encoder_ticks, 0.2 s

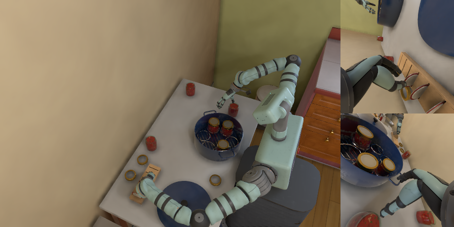R joints 97 112 -94 134 119 -44 -3, 385 -288 986, 1 0 -100, 65 76 1, 81, tips 12 -10 103, 18 88 105, 4 89 105. L joints 56 71 -43 74 137 -70 -80, 603 352 925, 49 -1 -87, 2 100 0, 21, tips 12 -22 104, 18 -56 105, 4 -56 105. Torso joints 218. Base. Camera 105 938 2345, 32 -57 -76, -90 -44 -4
3150,3324,976,3575,3402,1548,2009,81,12,-10,103,18,88,105,4,89,105,2689,2854,1561,2888,3608,1252,1140,21,12,-22,104,18,-56,105,4,-56,105,218,0,0,2048

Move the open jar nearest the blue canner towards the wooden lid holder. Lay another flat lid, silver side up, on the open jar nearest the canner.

3139,3409,921,3552,3514,1535,1811,81,13,-10,104,18,89,104,4,89,105,2690,2854,1560,2887,3607,1251,1141,22,13,-22,104,17,-56,105,4,-56,106,218,0,0,2048
